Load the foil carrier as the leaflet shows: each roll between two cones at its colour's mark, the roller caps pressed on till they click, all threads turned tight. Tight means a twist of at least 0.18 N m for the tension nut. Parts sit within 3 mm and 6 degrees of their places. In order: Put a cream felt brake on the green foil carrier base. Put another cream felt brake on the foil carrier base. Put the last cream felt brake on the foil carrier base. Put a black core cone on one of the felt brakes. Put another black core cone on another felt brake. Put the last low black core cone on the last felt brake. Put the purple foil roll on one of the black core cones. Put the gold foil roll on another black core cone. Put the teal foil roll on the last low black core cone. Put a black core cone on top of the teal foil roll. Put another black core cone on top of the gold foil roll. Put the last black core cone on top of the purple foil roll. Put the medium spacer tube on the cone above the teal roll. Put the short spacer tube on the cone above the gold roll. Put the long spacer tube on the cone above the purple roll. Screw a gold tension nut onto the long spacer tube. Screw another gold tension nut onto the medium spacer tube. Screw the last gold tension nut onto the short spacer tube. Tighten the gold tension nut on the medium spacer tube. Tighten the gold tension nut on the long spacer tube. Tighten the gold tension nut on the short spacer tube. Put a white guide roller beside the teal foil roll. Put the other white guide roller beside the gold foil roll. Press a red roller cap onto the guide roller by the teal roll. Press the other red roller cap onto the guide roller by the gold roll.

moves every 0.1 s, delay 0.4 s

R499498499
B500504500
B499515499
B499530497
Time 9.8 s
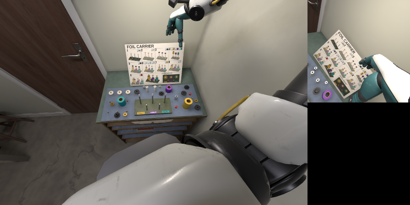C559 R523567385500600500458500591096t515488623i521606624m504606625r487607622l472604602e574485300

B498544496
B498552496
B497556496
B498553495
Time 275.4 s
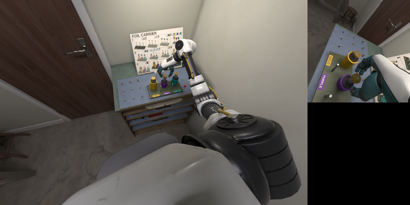C559 R519630387500600500400500508038t515520624i524573625m506573626r490540566l478539560e558602313

Rt499504500i500495500m500499500
Rt500504500i500499500m500500499
R500499498t500505500
Rt500501499i500498499m500498499
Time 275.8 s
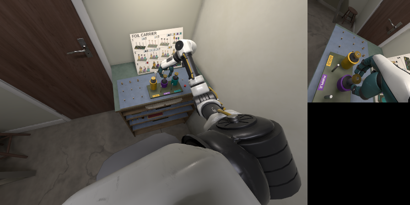C559 R519630387500600500400500508027t516525624i524567626m506567626r490540566l478539560e558603313

Rt501508498i499492498m500493498r500500499l501500499
Rt502516495i498488497m499489497r500500497l501500497
Rt502521493i498487496m499487495
Rt502523492i498487496r500500497l501500497
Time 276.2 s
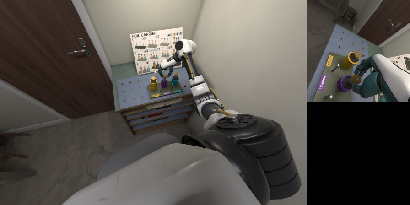C559 R519630387500600500400500508023t515529625i524566626m506567625r490540566l478539560e558603313

Rt503524491m500488495r500500497l501500498
Ri498487496l500500498
Rt502524491r500500497l500500498
Rt502525491i498486495m500487495l500500498
Rr500501497l500501498
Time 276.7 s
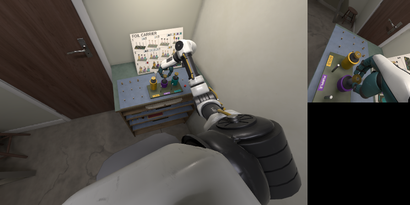C559 R519631387500600500400500508019t515530624i524563625m505564625r490540563l479539557e558603313

R500497498t503526490i497485495l500501498
Rm500486494r500501498
Rt503527489r500501499l500501499
Rt503528488i497484494m500485493r500501499l500501499
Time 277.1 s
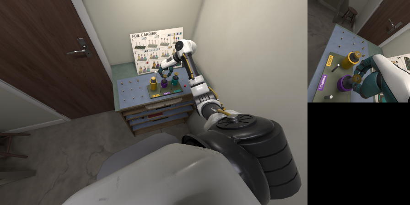C559 R519631387500600500400500508018t515531624i525563625m506564625r490540559l479540554e558603313

Rr500501499
Rt503528489r500501499
R500497498501505500500r499501499
R500497498501515500500
R500497498500522500500
R500497498500524500500
R500497499500525500500
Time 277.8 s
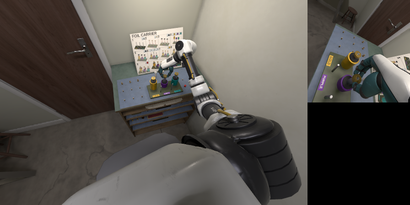C559 R519630386500600500400500508018t515531624i525563625m506564625r490542556l478541551e558603312

R500497500501525499500t509527489r500501500
R500497500501521499500
R500497500501515500500t513527490m499483493
R500497500500511500500
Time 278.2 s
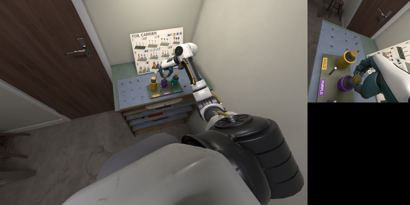C559 R519630386500600500406500534017t511532623i525562625m507565625r490542556l478541551e562606308

R500497499500509500500t515528489
R500497498500509499500
R500497498500509499500
R500497498500509499500t516528488i496484494
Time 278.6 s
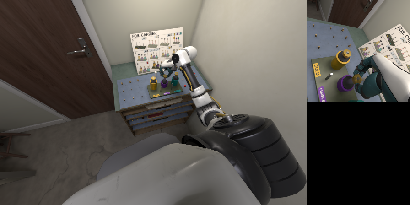C559 R519631386500600500419500559016t508532623i525562625m507564625r490543556l478541551e563609303

R500497498500509500500
R500497498500509500500t518528488
R500497498500509500500
R500497498500509499500t519528488i496483494
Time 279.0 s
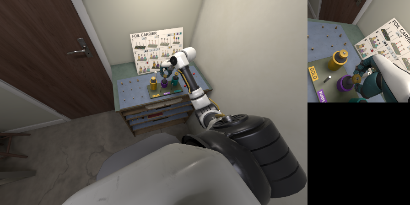C559 R519630386500600500427500568016t508532623i525562625m508564625r490543556l478541551e561611301

R499497497500509499500
R498497496500509500500t518528488i495480492m498488495
R498497496500508500500
R498497497500508500500t519528488i494479492m499489495
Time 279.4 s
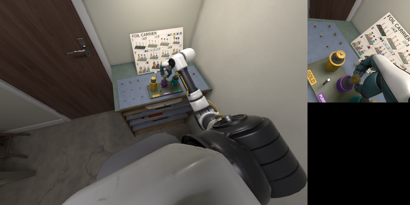C559 R519630387500600500435500576016t509532623i525563625m507563625r490543556l478541551e560613299

R498497497500509500500
R499498498500498500500
Rt518528487m500494497
hold
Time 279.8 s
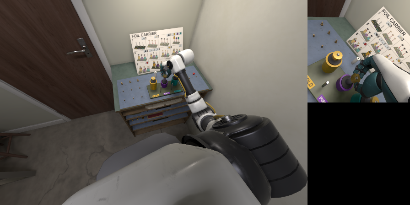C559 R519630386500600500444499583014t510533623i526564626m505560624r490543556l478541551e558614298

Rt514527488i498477491m500501501
hold
R498498498500500500500
hold
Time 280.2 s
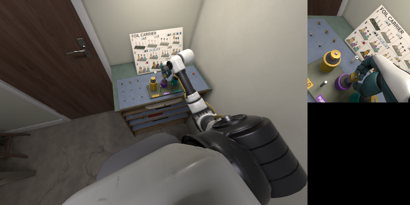C559 R520630387500600501445499584011t515534623i522566626m505554621r490543556l478541551e557614298

Rt512524489i500478492m500496498
hold
Rt508518492i500483494m500497498
R494498496t503506498i498494498m500502501
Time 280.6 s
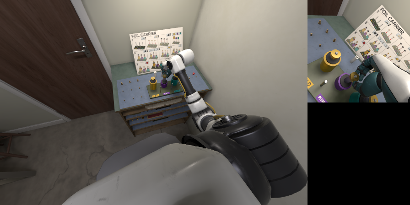C559 R520630387501600501445499584011t516534623i521566626m505554622r490543556l478541551e558614298

R492498495499499501500t499499500i499501500m500505502
R492497495t500497500i499503500m500507502
R494498496499496501500t502496500i499505500m500508502
R494498497500483501500t502488500i499510499m501520503r500499502l500499501
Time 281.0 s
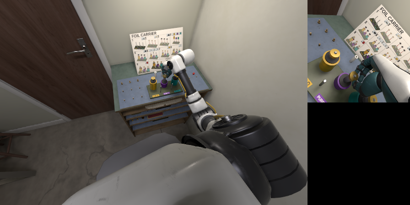C559 R521630387501600501445499584009t517534623i523566626m505550620r490543556l478541551e558614298

R494499498500468501500t500487500i501509499m501524504r500498506l501498505
R494499498499459501500t499492501i502502500m502527505r500499504l500499504
R498499499500457500500i502496500m501510502l500499503
R500498499500457500500m500498501r500500502l500500502
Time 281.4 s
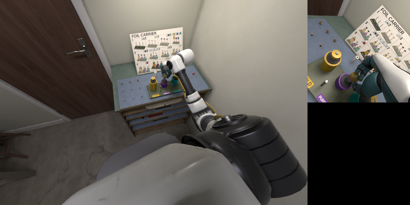C559 R520630387501600501444500583017t516530623i522570626m505554621r490543556l478541551e558614298

R500498499500459500500t499501500m500494500
R499497499500474501500m500495500r500500502l501500502
R498497499500489501500r500500502
R499498498r500500502l501500502
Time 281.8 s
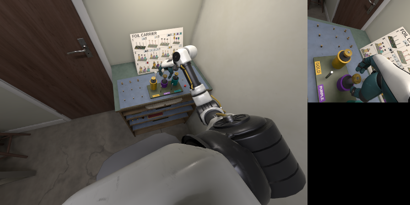C559 R519630387501600501411500546044t516519624i523576626m507580625r490541561l478540555e563607306

Rr500500502
hold
Rr500499501l500500501
R500499500r500499501
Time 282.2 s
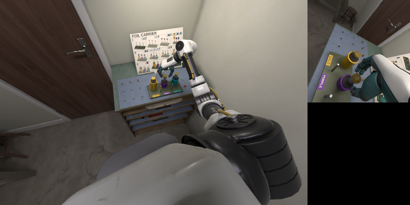C559 R519630387500600501400500508038t515520624i523573625m506574625r490541563l478539558e559603312

hold
hold
R500498498
hold
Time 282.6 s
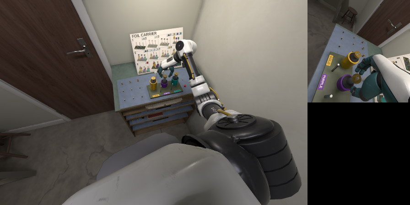C559 R519630387500600501400500508038t515520624i523573625m506574625r490541565l479539559e559603313

hold
R499498498t500504500i500495500m500495500
R498498498
R498498498t500504500i500495500m500495500
Rt500504500i500495500m500495500
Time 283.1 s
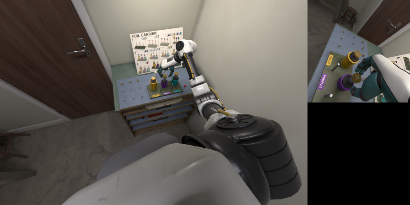C559 R520630387500600501400500508038t515520624i523573625m506574625r490540566l479539560e559603313

Rt500504500i500495500m500495500
Rt500504500i500495500m500494500
Rt500504500i501500500m500500499
Rt500504500m500501499
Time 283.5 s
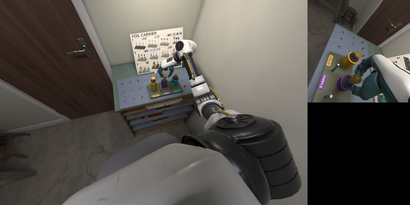C559 R519630387500600501400500508029t515524624i523568625m506568625r490540566l479539560e559603313

Rt500505499i500495499m500495498
Rt501515495i498488497m499488496r500500498l500500498
Rt502525490i497483494m499482493r500500497l501500497
Rt503528489i497483494m499482493
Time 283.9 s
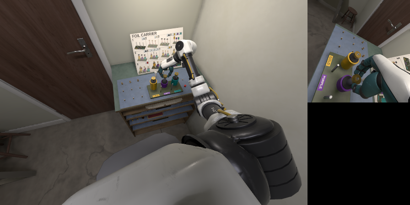C559 R519630387500600501400500508023t515528624i524566626m507566626r490540566l479539560e559603313

Rr500500497l501501497
Rr500500497
Rl500500498
Rr500500497l500500498
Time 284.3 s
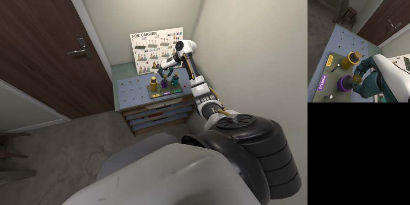C559 R519630387500600501400500508018t515530624i524563625m506564625r490540563l479539557e559603313

R500498499500502499500
R500498499500510500500r500501497l500501498
R500498499500519500500
R501498499500524500500
R501498499500525500500t505528489r500501499l500501498
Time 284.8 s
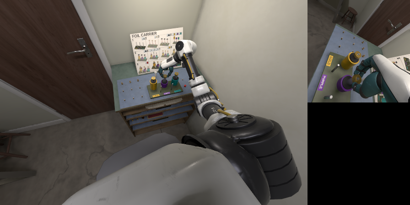C559 R519630387500600501400499508018t515531624i524563625m506564625r490540560l479540554e559603313

R501498500501525500500
R501498500501525500500t509528489r500501499
R501498500500526499500
R501498501500525499500t513527489m499482492r499501499
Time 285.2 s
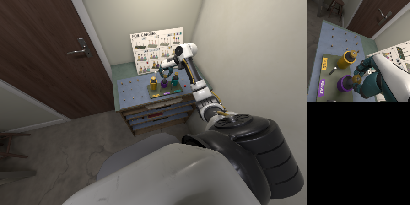C559 R519630386499600500406499533017t512531624i524562625m506565626r490541557l478541552e562605309

R501498502501519499500
R499499499500494500500t516528489
hold
Rt515528488i497484494m499485493
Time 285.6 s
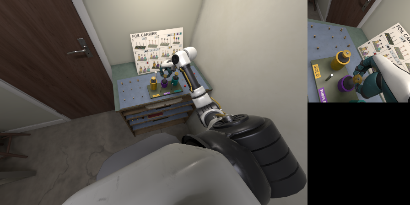C559 R519631386499600500422500563016t507532623i525561625m507565626r490542556l478542551e563610303

hold
hold
R499498498500500500500i496482493
hold
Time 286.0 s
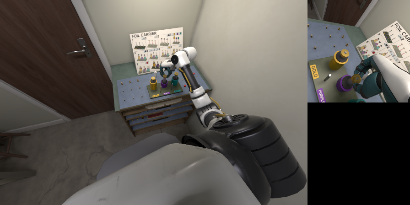C559 R519631386499600500422499562017t511531624i524563625m506563625r489543556l478542551e562610302

Rt514529488
hold
Rt511522492i498486495m500489495
R498498497t504508498i499495499m500496499
R497499496t500499500i500501500m500501500
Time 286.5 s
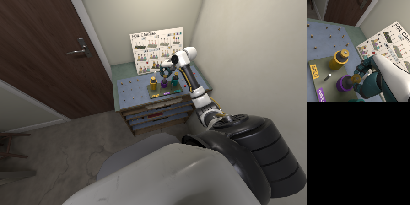C559 R519630387499600500421499562017t511531623i524563625m506562625r489543556l478542551e562610302

R497499495t500497500i499503500m500503500
R498499496499497500500t501495500i500505500m500505500
R499499497499484500500t503490500i500511499m500510499r500500503l500498504
R500498499500470500500t504491500i500507500m500509499r500499504l500499503
R500498500501462500500t503495501m500505500r501498507l501498506
R499498500500462500500r500499504l501500503
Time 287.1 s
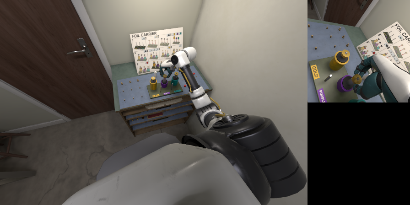C559 R518631386499600500421499562023t510528624i524566626m506566626r489543556l478542551e562610302

R498498499500476501500t501501500m500499500r500501503l500500503
R498497498500490501500r500500502l500500502
R500498498r500500502
hold
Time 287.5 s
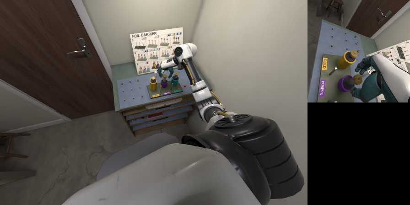C559 R519631386500600500403500524040t514519624i524574625m506575625r490541562l478540556e561606308

Rt500504500i500495500m500496500r500499502l501499502
R501497500
R502496501i500494500m500496500
Rt500503500i500494500m501496500
